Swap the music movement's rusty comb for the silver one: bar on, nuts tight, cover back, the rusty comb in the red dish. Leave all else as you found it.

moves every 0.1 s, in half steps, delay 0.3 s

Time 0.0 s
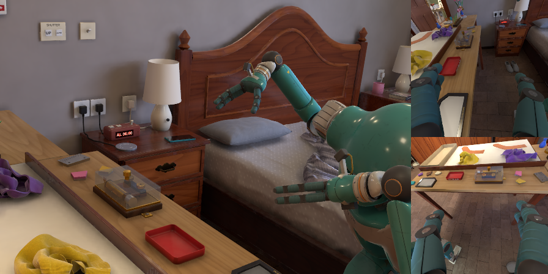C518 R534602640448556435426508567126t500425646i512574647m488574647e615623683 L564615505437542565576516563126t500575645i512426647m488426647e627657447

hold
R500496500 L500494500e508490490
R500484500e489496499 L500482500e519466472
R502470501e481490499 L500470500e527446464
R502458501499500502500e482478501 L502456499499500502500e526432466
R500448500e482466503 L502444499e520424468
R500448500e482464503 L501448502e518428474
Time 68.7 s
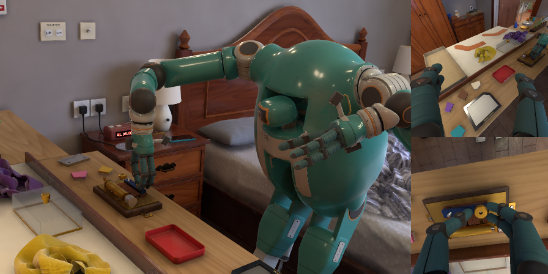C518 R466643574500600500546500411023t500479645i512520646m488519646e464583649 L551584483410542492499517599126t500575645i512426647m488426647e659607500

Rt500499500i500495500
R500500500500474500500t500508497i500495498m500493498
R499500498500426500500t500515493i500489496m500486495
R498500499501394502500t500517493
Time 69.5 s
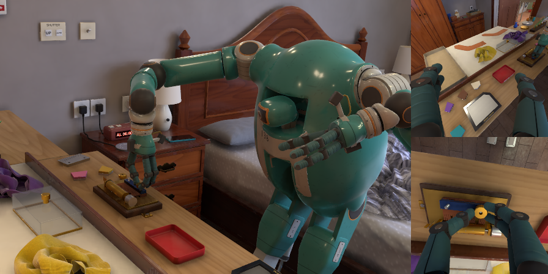C518 R466644574500600500575500434015t500483645i512516646m488516647e464582649 L551584483410542492499517599126t500575645i512426647m488426647e659607500

R502500499499382502500t500518492i500487495m500485494
R502500499501382502500t500520491i500486494m500484494
R502500499500382500500t500521490i500486494m500483493
R502500499500380500500
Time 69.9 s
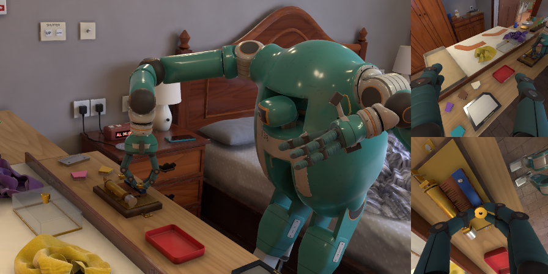C518 R466644573500600500596500528015t500484645i512516646m488516647e463579648 L551584483410542492499517599126t500575645i512426647m488426647e659607500

R502498501501382502500
R502498501501382502500
R502500501501382502500
R502500501498382501500
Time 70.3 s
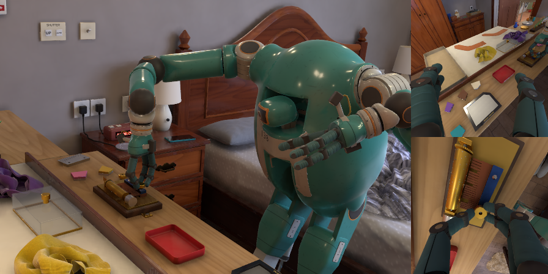C518 R466644573500600500548500588015t500484645i512515646m488516646e463577648 L551584483410542492499517599126t500575645i512426647m488426647e659607500

R503498503498382501500
R503498503501382502500e498484501
R501500504501382502500
R501500504501382502500
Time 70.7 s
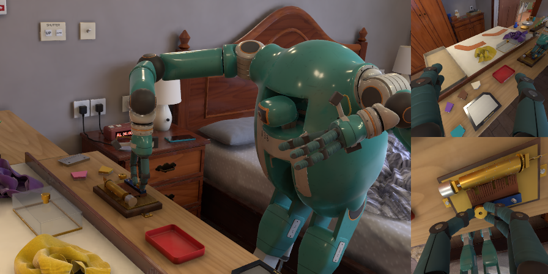C518 R466644573500600499451501587015t500484645i512515646m488516646e463576647 L551584483410542492499517599126t500575645i512426647m488426647e659607500

R499498504501382502500
R499498502500382500500
R499498502500384500500
R499498502499384502500
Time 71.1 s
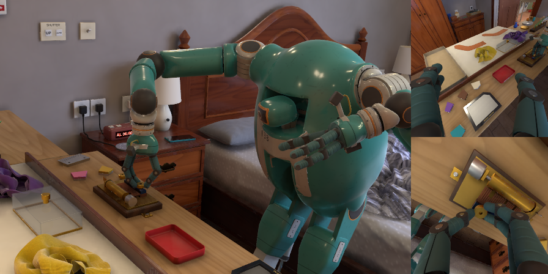C518 R467644573500600500401500516015t500484645i512515646m488516646e463573647 L551584483410542492499517599126t500575645i512426647m488426647e659607500

R499498502499382502500
R497498503501382502500t500511496i500493498m500492498
R496498501501382502500t500499500i500499500m500499500
R498500501500408500500t500498500i500501500m500501500
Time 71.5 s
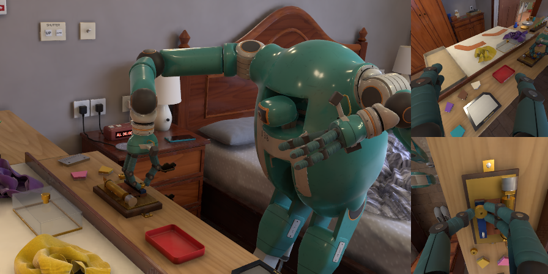C518 R467643574500600500425500434015t500484645i512515646m488516646e462572648 L551584483410542492499517599126t500575645i512426647m488426647e659607500

R498500501500456500500t500497500i500502500m500503500
R500500500t500497499i500503499m500504499
Rt500495500i500505500m500506500
R502500499500500500500i500506500
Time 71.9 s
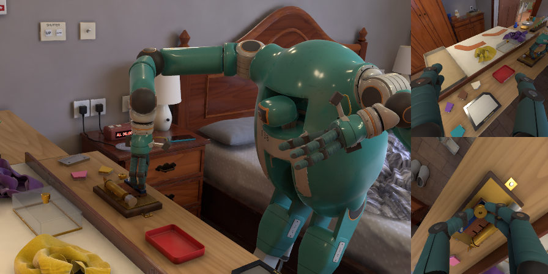C518 R466643574500600500489500401019t500481645i512518647m488517647e462571648 L551584483410542492499517599126t500575645i512426647m488426647e659607500

Ri500504500
R500500500500526500500e499494498
R500498500500574500500t500499500
R502498499499606498500
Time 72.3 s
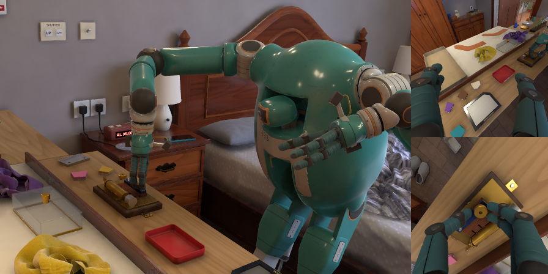C518 R466643574500600500491500400028t500477645i512522646m488522647e462571648 L551584483410542492499517599126t500575645i512426647m488426647e659607500

R502498499499616498500
R500498500499618498500
R499496498499618498500
R501498498501618498500
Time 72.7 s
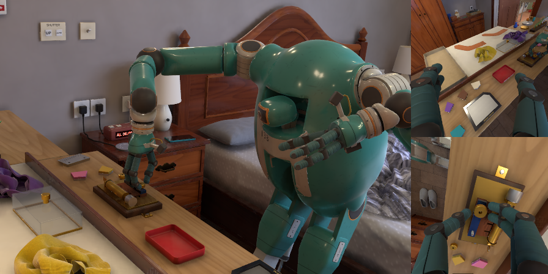C518 R466643574500600500446500416030t500476645i512524646m488523647e462571648 L551584483410542492499517599126t500575645i512426647m488426647e659607500

R501500498501618498500
R499500498500618500500e500500500
R498500501500620500500
R498500501499618498500
